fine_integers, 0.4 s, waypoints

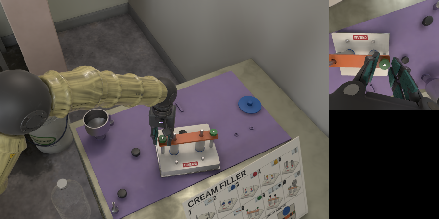R 788 -239 146, 1 0 -100, -63 78 0, 35. Base. Camera 306 -736 1132, 45 45 -77, 71 -70 0
78822,-23933,14631,-10447,29562,18,3484,0,0,0

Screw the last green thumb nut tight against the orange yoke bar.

78835,-23938,16949,-12689,28728,-6,3498,-1,0,0
